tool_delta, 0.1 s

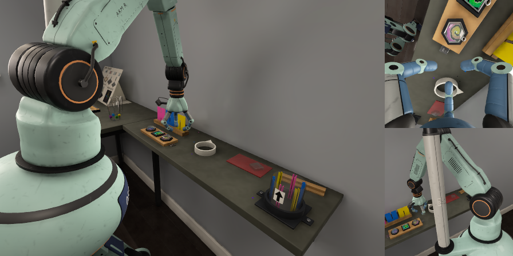R -63 332 828, 0 100 0, 77 0 64, 50, tips 0 -33 133, 29 16 133, -29 16 133. Base. Camera 410, 0 36 93, 100 -1 0

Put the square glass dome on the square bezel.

R438518500500500503498t500501500i500500500m500500500
